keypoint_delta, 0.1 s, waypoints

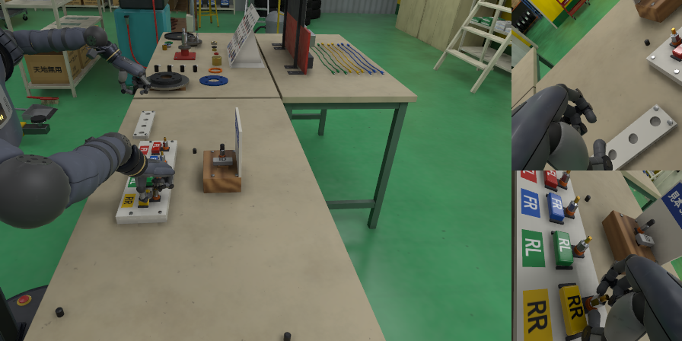R -236 583 807, 3 100 4, 52 -5 85, 12, tips 17 27 106, 17 65 108, 7 44 66, -10 41 59, -22 40 53. L -400 497 1285, 6 100 0, -100 6 2, 14, tips 17 -27 106, 18 -67 108, 7 -44 74, -10 -40 66, -21 -39 60. Base. Camera 621, 2 52 85, 100 -3 0

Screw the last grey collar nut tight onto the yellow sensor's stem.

R502498500504501497492500512t500501499i500500499m499500506r500499504l501499502 L500501501505499500496500500t500500500i499500500m500500500l500500500 B500500500
